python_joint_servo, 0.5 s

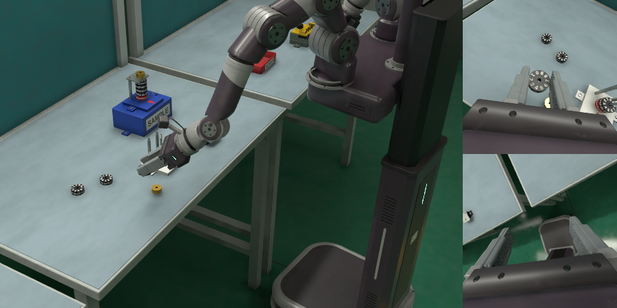R joints 23 -12 41 145 -69 -23 -123, 268 -187 1059, 36 24 -90, -12 -95 -30, 94. L joints 70 27 72 57 124 37 24, 337 629 967, 68 43 -59, 53 -85 0, 35. Torso joints 826. Base. Camera -663 1607 1925, 50 -67 -55, -80 -61 2
right.servo_j([0.398, -0.206, 0.718, 2.526, -1.199, -0.401, -2.145])
right.gripper.move(0.094)
left.servo_j([1.225, 0.466, 1.253, 1.003, 2.170, 0.649, 0.427])
left.gripper.move(0.035)
torso.move(0.826)
base.move(0.000, 0.000, 0.000)

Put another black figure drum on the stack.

right.servo_j([0.399, -0.204, 0.716, 2.526, -1.201, -0.403, -2.145])
left.servo_j([1.014, 0.094, 1.484, 1.243, 2.413, 0.680, 0.268])
left.gripper.move(0.025)
